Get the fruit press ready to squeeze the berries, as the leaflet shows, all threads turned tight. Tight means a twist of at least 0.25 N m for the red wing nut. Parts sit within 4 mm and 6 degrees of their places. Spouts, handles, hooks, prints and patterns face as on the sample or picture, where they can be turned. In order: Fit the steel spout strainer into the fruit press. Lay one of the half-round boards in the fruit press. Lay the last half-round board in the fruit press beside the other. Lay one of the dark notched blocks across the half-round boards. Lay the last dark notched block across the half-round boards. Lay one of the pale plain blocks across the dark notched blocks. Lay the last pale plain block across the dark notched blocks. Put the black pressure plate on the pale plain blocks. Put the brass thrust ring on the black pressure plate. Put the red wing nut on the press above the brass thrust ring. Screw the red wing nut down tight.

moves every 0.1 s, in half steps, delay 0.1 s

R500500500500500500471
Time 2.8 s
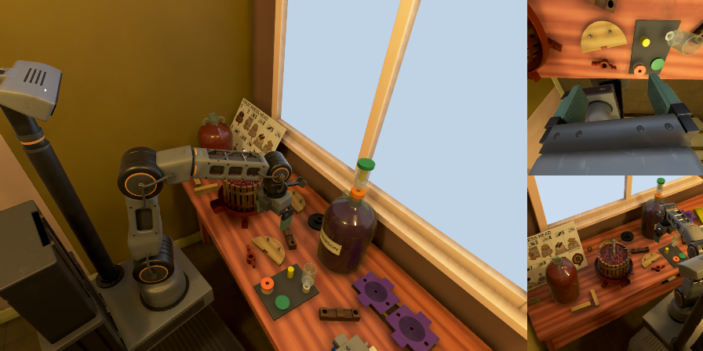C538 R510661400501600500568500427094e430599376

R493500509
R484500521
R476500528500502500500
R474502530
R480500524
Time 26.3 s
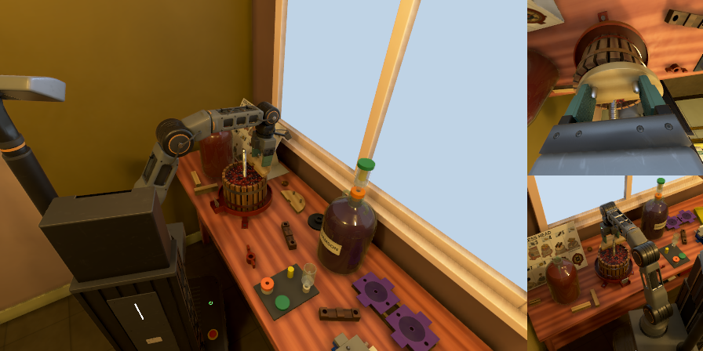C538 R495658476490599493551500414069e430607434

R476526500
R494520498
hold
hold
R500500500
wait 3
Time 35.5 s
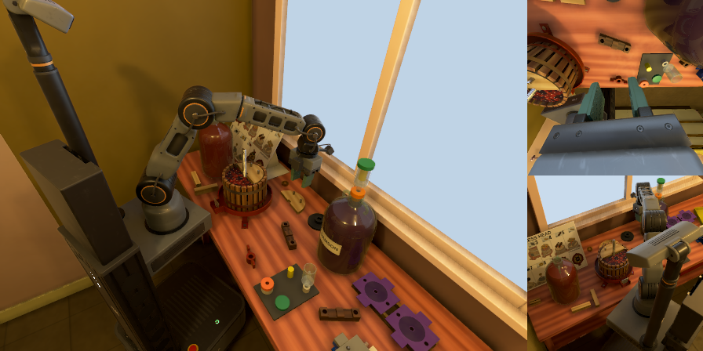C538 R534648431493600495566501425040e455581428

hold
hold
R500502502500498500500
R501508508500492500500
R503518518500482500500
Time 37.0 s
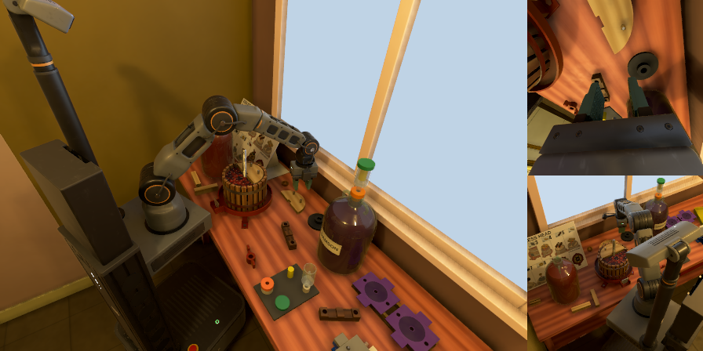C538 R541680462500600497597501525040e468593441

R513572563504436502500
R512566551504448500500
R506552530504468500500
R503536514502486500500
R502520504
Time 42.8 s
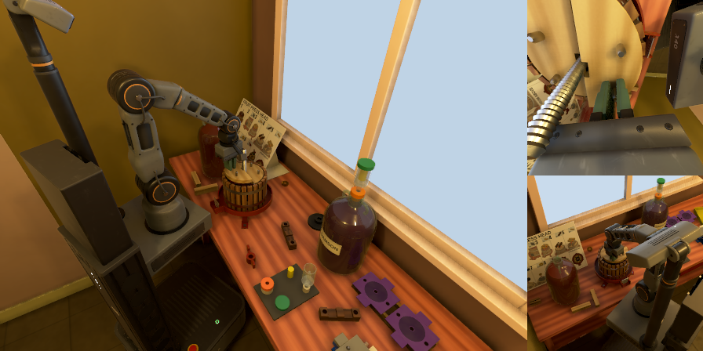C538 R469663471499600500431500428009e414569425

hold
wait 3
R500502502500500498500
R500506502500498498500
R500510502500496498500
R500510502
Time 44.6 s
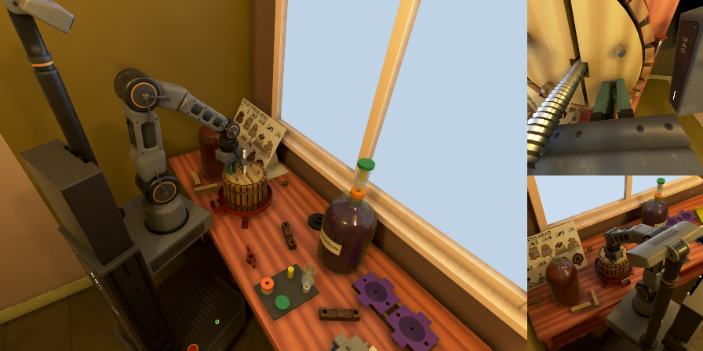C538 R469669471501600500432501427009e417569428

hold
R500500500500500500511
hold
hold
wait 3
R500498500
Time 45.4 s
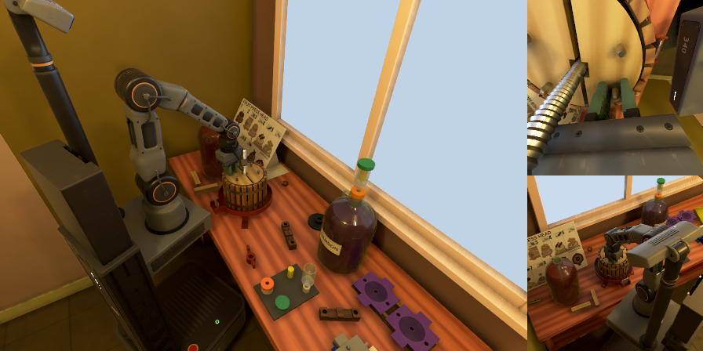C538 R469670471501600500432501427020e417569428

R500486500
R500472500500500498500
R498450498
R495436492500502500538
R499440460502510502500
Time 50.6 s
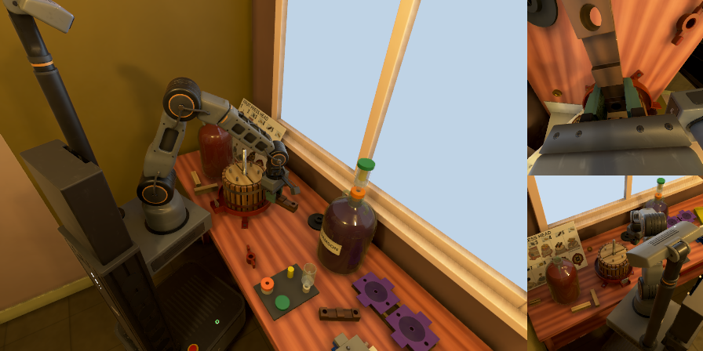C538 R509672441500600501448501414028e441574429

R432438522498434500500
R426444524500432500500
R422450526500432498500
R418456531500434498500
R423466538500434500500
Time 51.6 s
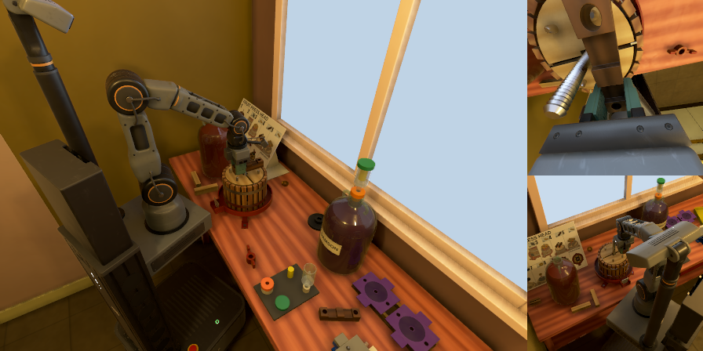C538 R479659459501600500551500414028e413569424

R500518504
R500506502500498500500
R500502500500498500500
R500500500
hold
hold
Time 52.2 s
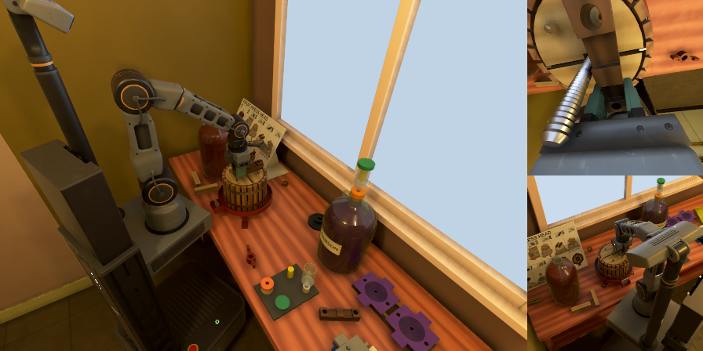C538 R479661460501600500552500415028e414569425

hold
R500502500
R500506498500502500500
R500510496
R502510498
R500510500
R500510500
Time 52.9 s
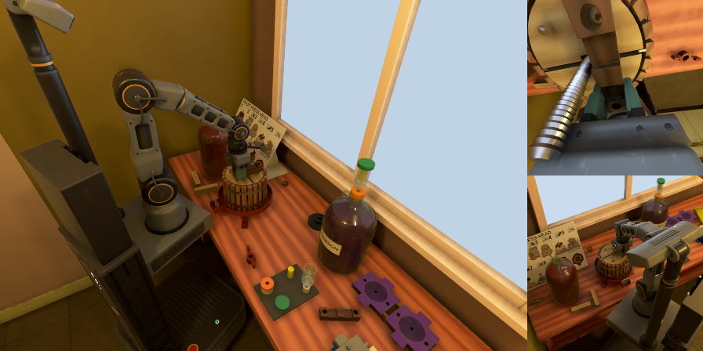C538 R479664459500600500551500414028e415569426

R500512500
R500512500
R500510500
R500510500
R500510500
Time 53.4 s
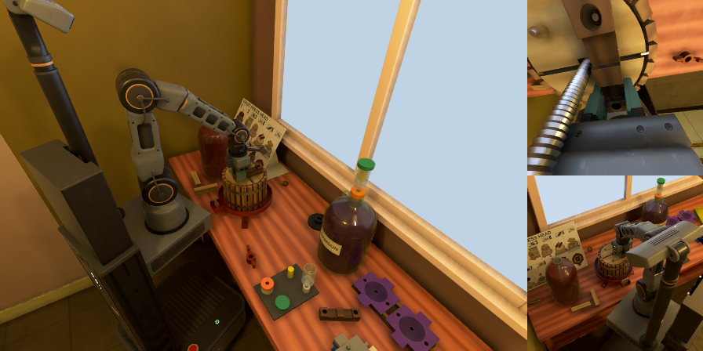C538 R479667459500600500551500414028e417569427

R500510500
R500508500
hold
hold
R500500500500500502510
hold
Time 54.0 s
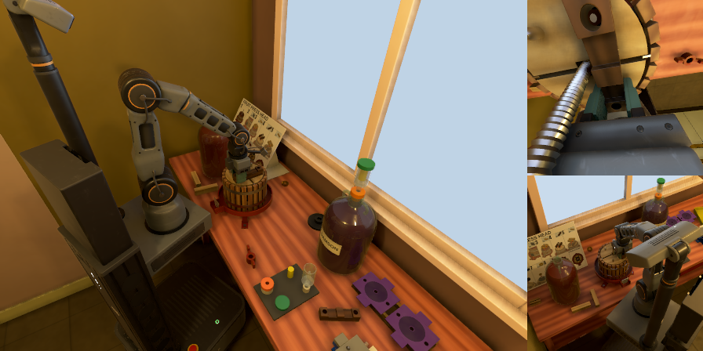C538 R479668459500600500551500414028e418569427

hold
R500502500
hold
hold
R500498500
R500486500500500498500
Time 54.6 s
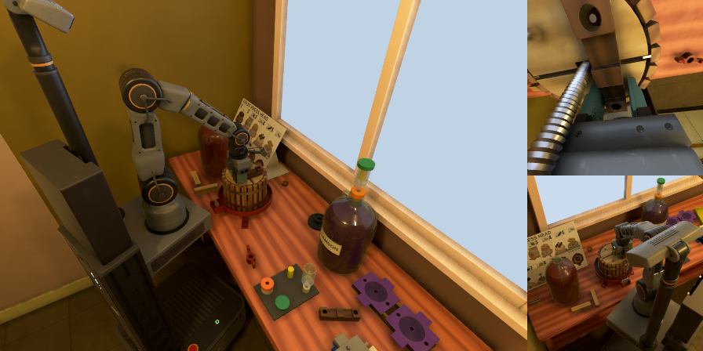C538 R479668459500600500551500414038e418569427

R502470498500500498520
R503452488502502498500
R508444469
R521458432502504500500
R536482403500508500500
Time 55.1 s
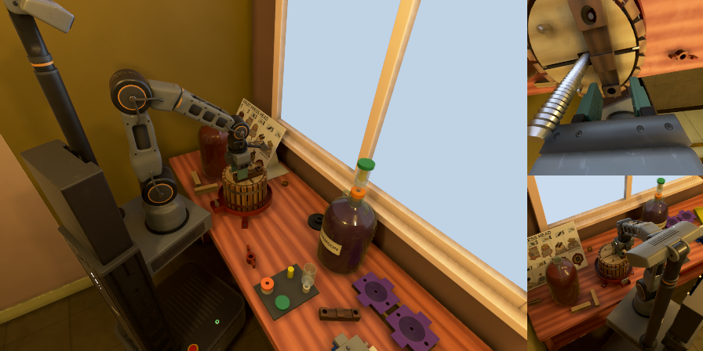C538 R479659456501600501550500414048e412569424

R554504393500510498500
R570516398500512498500
R583522405500514500500
R593526412498516500500
R596528416498518500500
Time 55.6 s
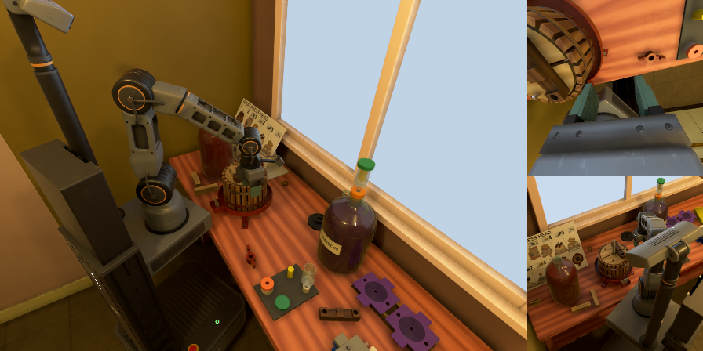C538 R494659430502600502542501409058e419569425

R594528416498516500500
R591528412498516498500
R589528411500516498500
R589528411500516498500
R589530411498516500500
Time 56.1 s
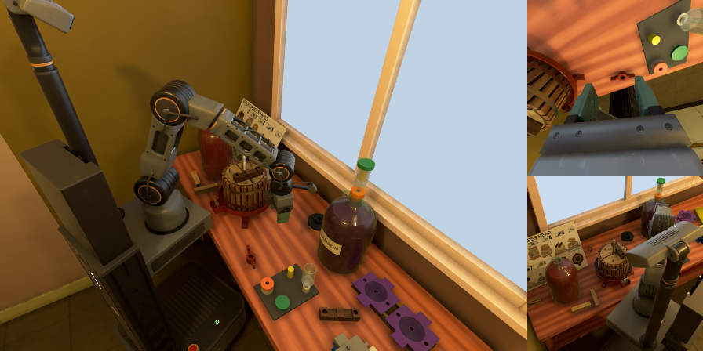C538 R520667405502600502526501404058e449578417

R591530412498516500500
R591532412500516498500
R589534413500516498500
R587538413498516500500
R579548409498516500500
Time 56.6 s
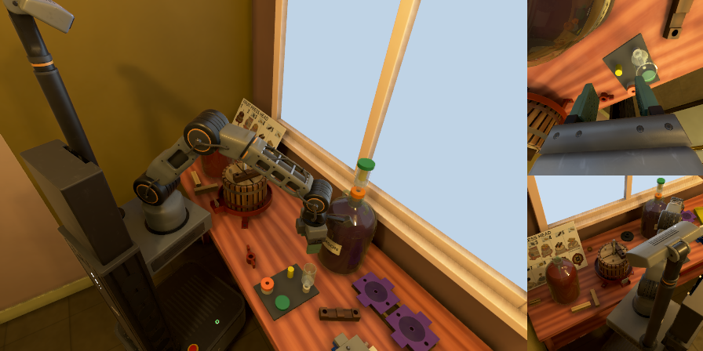C538 R543674381502600502512501401058e470597405

R567558406498516500500
R542570404498514500500
R519580410498510500500
R500582424500508500500
R491576443
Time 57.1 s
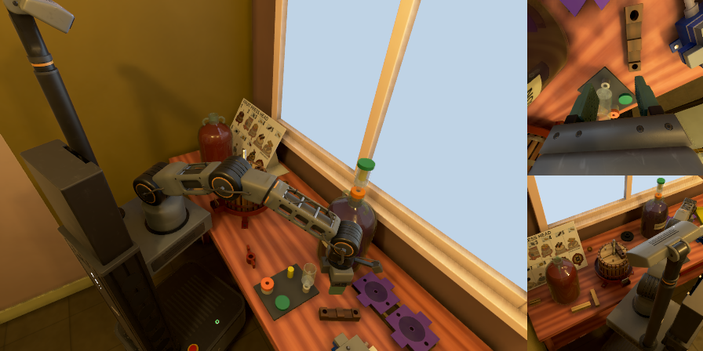C538 R554691357500600501500501400058e481623391

R491558467498502500500
R495538484
R500520496
hold
R500502500
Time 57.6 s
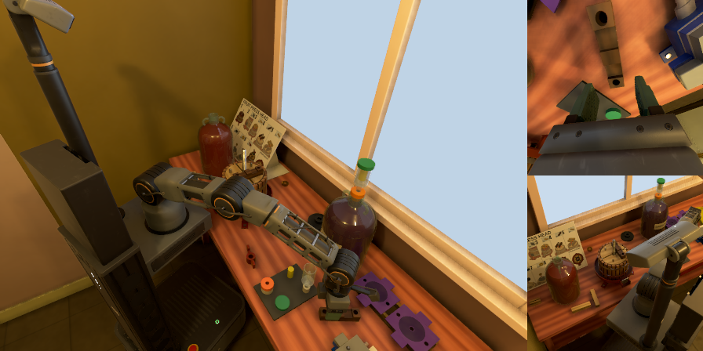C538 R553702350500600500499500400058e481630389

hold
hold
R500508500
R498518500
R498532500
R498544500
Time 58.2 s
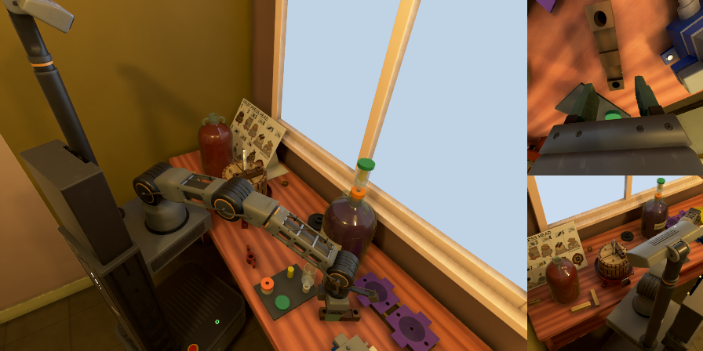C538 R553705350500600500499500400058e481631388

R498546502
R498540500500500500460
R500530500500500500460
R500520500500500500460
R500510502500500498460
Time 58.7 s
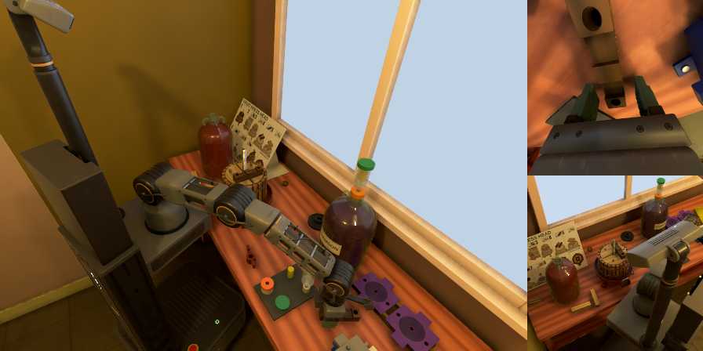C538 R552715350500600500499500400050e482637388

R500502500500500498460
R500498500500500500464
R500500500
hold
hold
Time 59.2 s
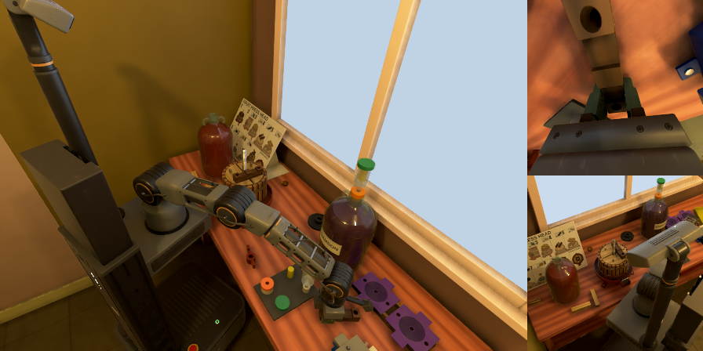C538 R552716350501600500499500400028e482637388

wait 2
R500486500
R498466500500500500500
R492438499500498498500
R482416499502496498500
R472394504502492500500
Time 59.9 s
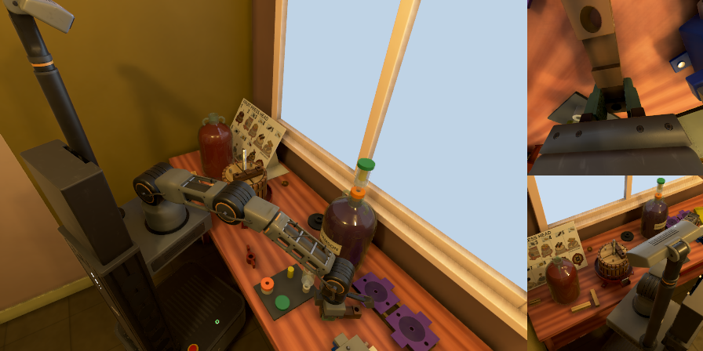C538 R551707350501600500500500400028e480626388

R461386513500488500500
R450386530500486500500
R442396547500486500500
R437412567500486500500
R434426584500486502500
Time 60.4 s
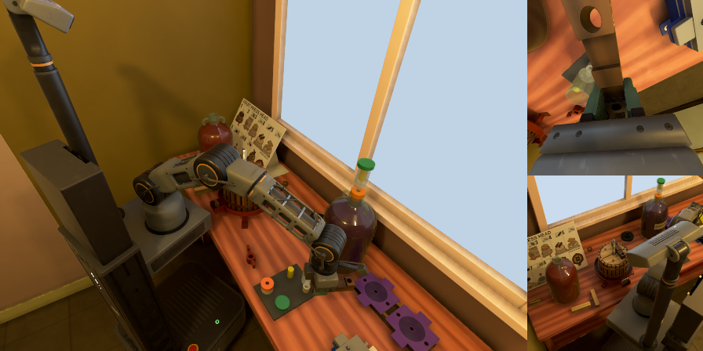C538 R539679358502600500511500401028e467597397

R433438596502486502500
R434446602502486500500
R434452604502488500500
R434454606500488500500
R436456605500488500500
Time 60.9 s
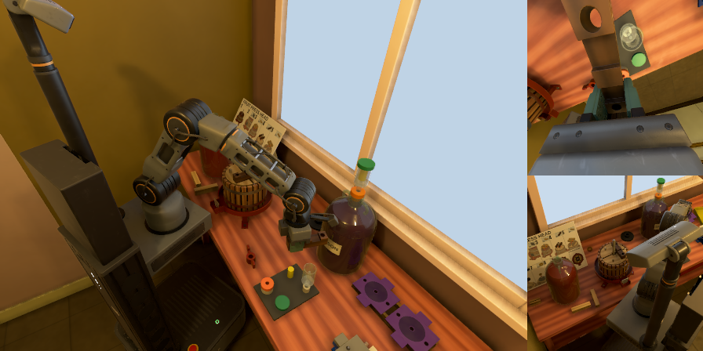C538 R522663384503600501522500403028e447577413

R436454605502486500500
R436456605502486500500
R436456607502488500500
R437458609502488502500
R436458607502488502500
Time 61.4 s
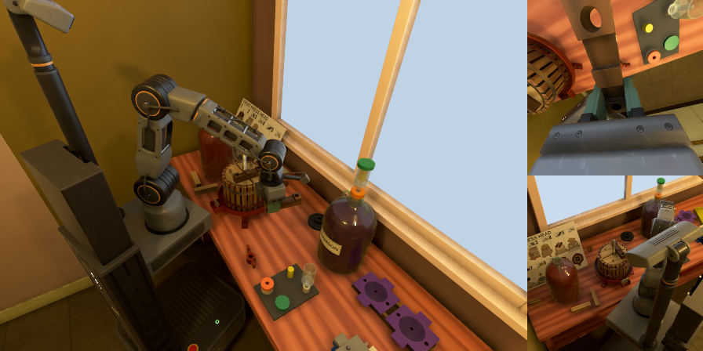C538 R505652412504600501534500406028e424570424

R438460607502488500500
R439460609502488500500
R437460609500488500500
R437460609500488500500
R435464610502486500500
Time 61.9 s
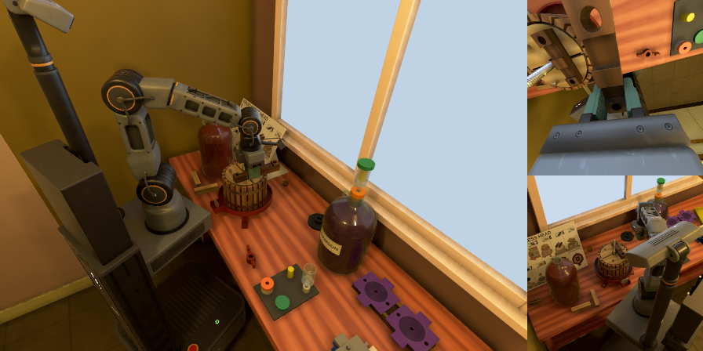C538 R489641440504600502544500410028e406569423

R435468610502486500500
R435478610502488502500
R436496607502490502500
R453542584500494502500
R472584554498500504500
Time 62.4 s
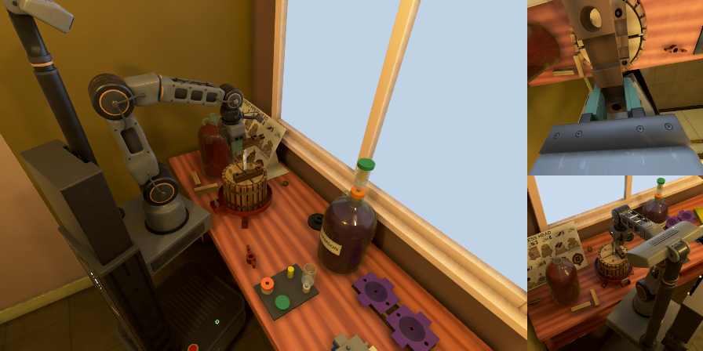C538 R472637468504600503553500415028e405570418

R492602523498504506500
R502594504498504504500
R506570496
R504544498
R502520498500502500500
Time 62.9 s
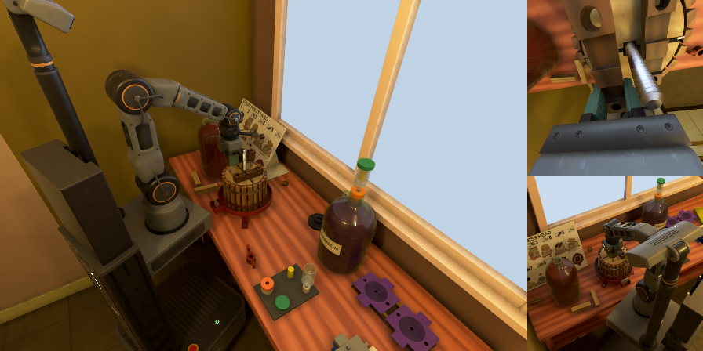C538 R471659472501600501552500414028e414569425

hold
R500500500
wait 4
R500502500
R498506500498498500500
R498508500
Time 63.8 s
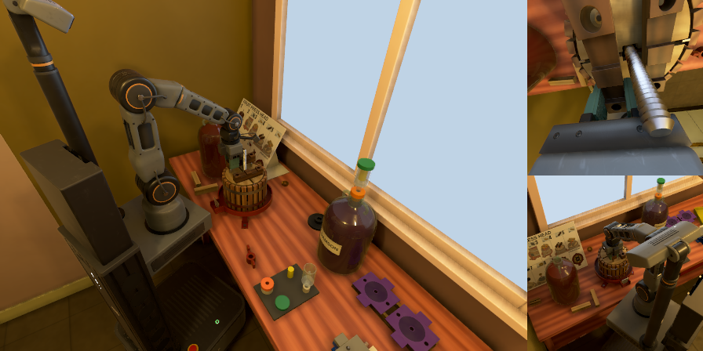C538 R471661472501600501551500414028e415569426

R498510500
R500510500
R500510500
R500510500
R500510500
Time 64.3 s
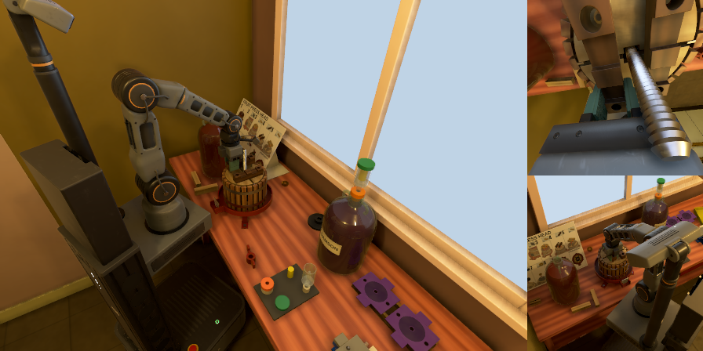C538 R471664472501600500552500414028e416569427

R500510500
R500510500
R500510498
R500508500
R500508500
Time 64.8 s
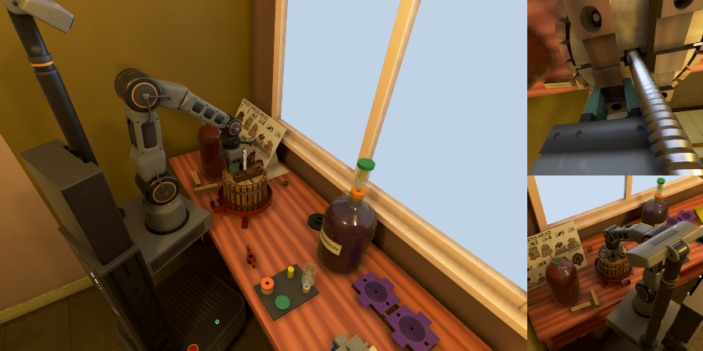C538 R471667472501600500552500414028e417569428

R500510500
R500508500
hold
hold
R500502500500500500510
hold
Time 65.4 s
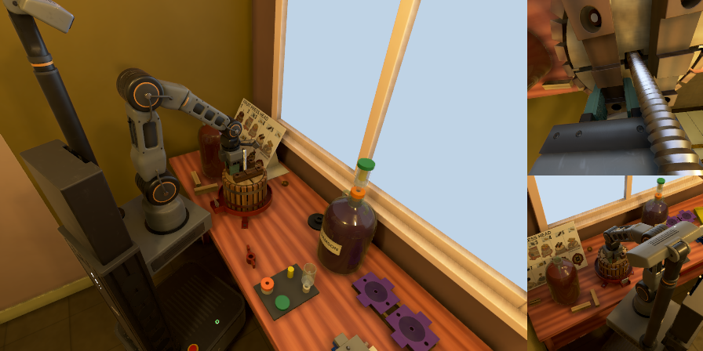C538 R471669472501600500551500414028e418569428

hold
hold
hold
hold
R500492500
R500480500
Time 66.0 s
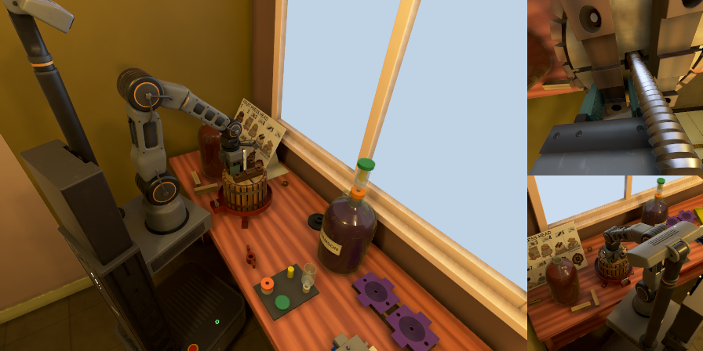C538 R471668472501600500551500414038e418569428

R498460502500500498516
R491442507
R468448523500504500500
R438474547500508500500
R421510567500510500500
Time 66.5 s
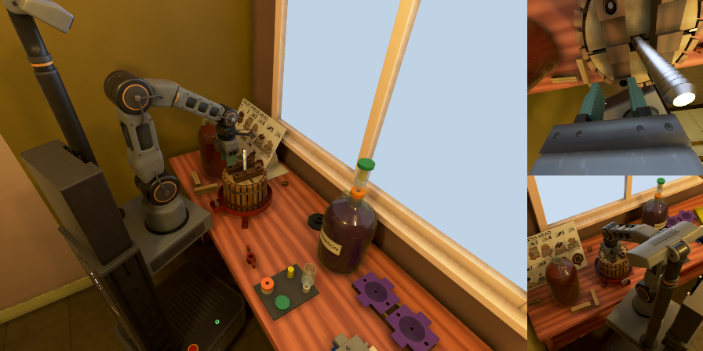C538 R464658478502600500549499413047e412569423

R419544571500510500500
R433574566500508502500
R450596556500508502500
R464608547500508502500
R473614540500508502500
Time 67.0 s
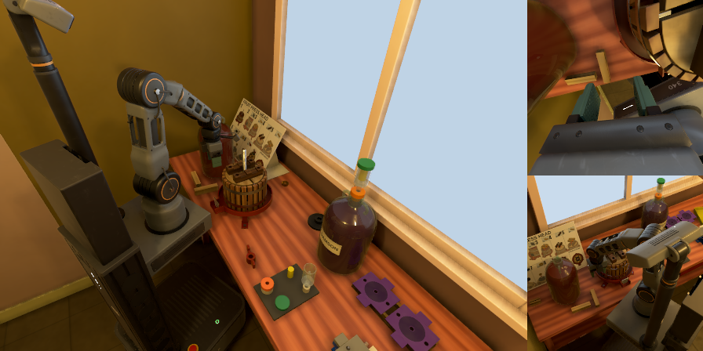C538 R448677494501600499542499409054e420570438

R481610534502508502500
R488598527502506502500
R493576517
R497552508500502500500
R498528502
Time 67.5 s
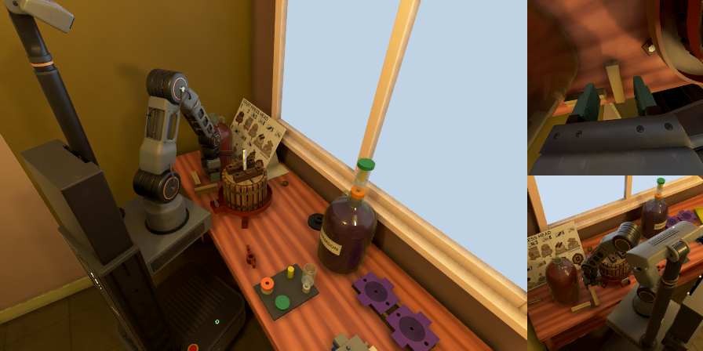C538 R445699500500600499538499407054e428578459

R500512500
R500504500
hold
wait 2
R500508500
R500518502
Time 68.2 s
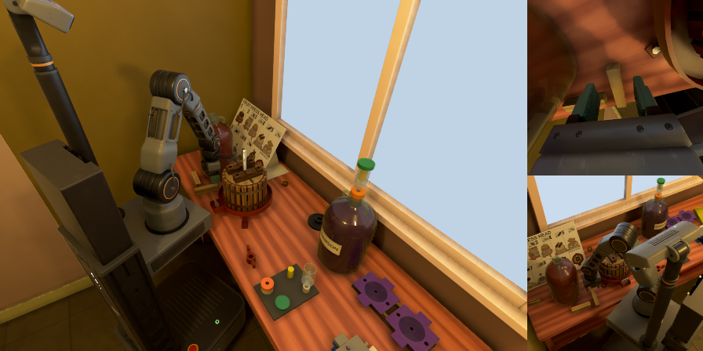C538 R445701501500600500538499407054e428579461

R500534502
R500544502502500500500
R500546500
R500540500500500502460
R500528500500500502460
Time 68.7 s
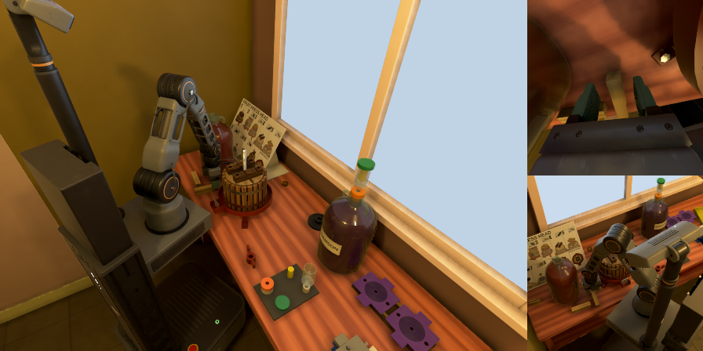C538 R445710501500600500538500407054e431584468

R500518500500500500460
R500510500
R500504500502500500460
R500500500502500500465
hold
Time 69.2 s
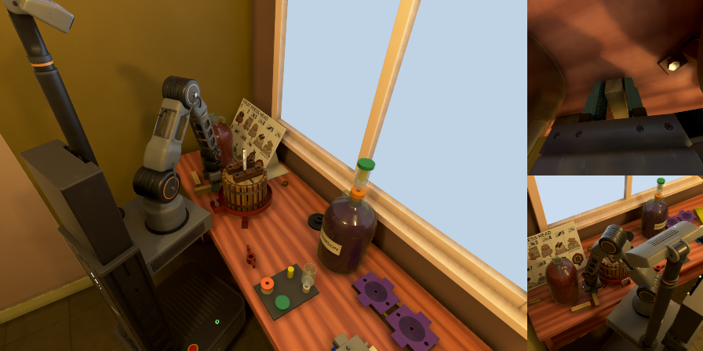C538 R445715501500600501538501407024e433587471

hold
hold
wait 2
R500486500
R502468498500502500500
R503444492500508500500
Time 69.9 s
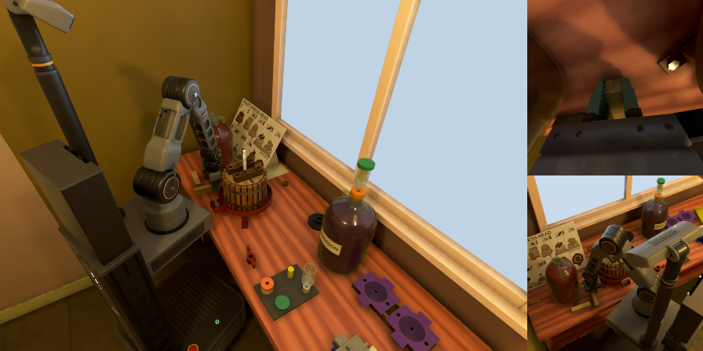C538 R445713501500600501538501407023e432585469

R507422481500518500500
R512404469500532500500
R517394457500544500500
R518390452500550502500
R518390450498552502500
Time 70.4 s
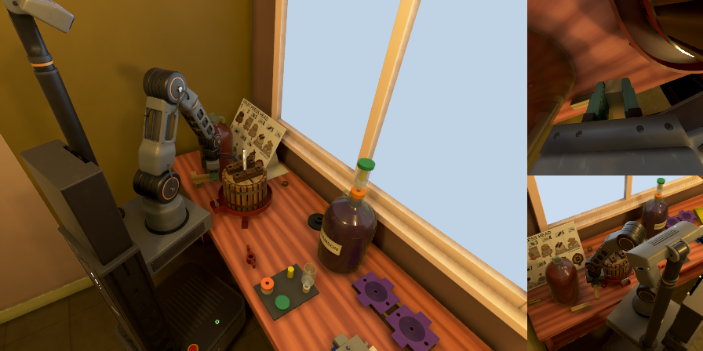C538 R448689493500600502512502401023e423572443

R522392448498552500500
R528396446498552500500
R540404443498554500500
R551412440498554500500
R565430431498554500500
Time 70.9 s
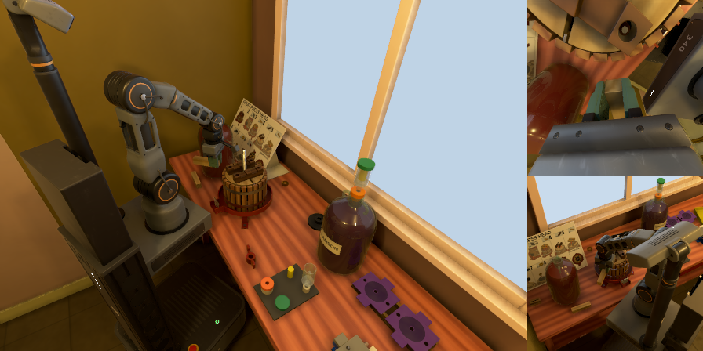C538 R455662479500600502465502406023e409569420

R574448422498554500500
R582470419498554500500
R586488425498554500500
R585504453498550498500
R575514484498542498500
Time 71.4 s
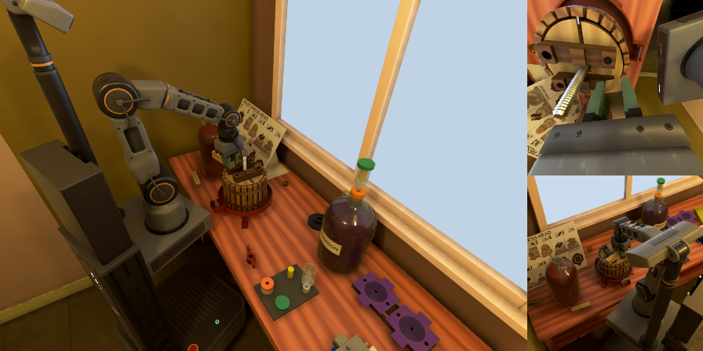C538 R475652459500600501425501434023e408569422

R550522502498528498500
R524526504
R506520504500504500500
hold
hold
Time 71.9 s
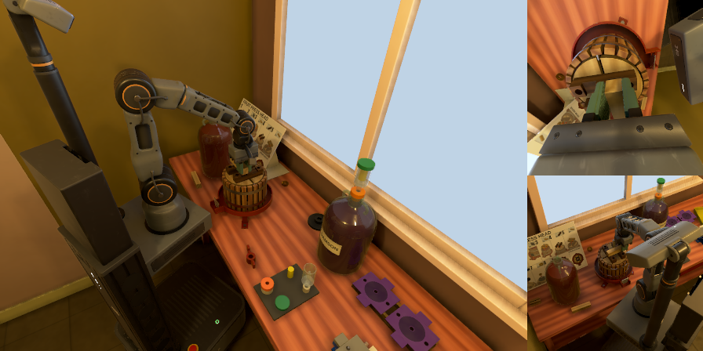C538 R484657458500600500415500448023e416569426

hold
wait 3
R500502500
R500506498500498500500
R500510498
R500510498
